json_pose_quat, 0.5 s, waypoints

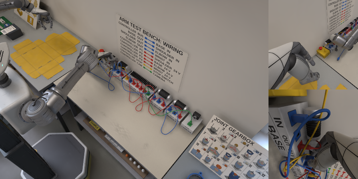R 727 -25 883, 2 -81 -59, 100 1 3, 3, tips 16 37 134, 17 63 135, 7 49 68, -11 47 60. L 522 419 1123, -13 -32 -94, -93 37 0, 12, tips 15 -31 134, 16 -71 135, 7 -47 80, -11 -43 71. Base. Camera 13 -914 2058, 44 42 -79, 69 -73 0
{"right": {"position": [0.727, -0.025, 0.883], "rotation": [0.331, 0.630, 0.630, -0.311], "gripper": 0.003, "thumb": [0.016, 0.037, 0.134], "index": [0.017, 0.063, 0.135], "middle": [0.007, 0.049, 0.068], "ring": [-0.011, 0.047, 0.060]}, "left": {"position": [0.522, 0.419, 1.123], "rotation": [0.145, 0.552, -0.815, 0.099], "gripper": 0.012, "thumb": [0.015, -0.031, 0.134], "index": [0.016, -0.071, 0.135], "middle": [0.007, -0.047, 0.080], "ring": [-0.011, -0.043, 0.071]}, "base": [0.000, 0.000, 0.000]}

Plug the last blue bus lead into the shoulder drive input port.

{"right": {"position": [0.727, -0.027, 0.876], "rotation": [0.331, 0.630, 0.630, -0.312], "gripper": 0.000, "thumb": [0.020, 0.073, 0.117], "index": [0.024, 0.028, 0.117]}, "left": {"position": [0.523, 0.419, 1.123], "rotation": [0.144, 0.552, -0.815, 0.098], "ring": [-0.011, -0.044, 0.071]}}
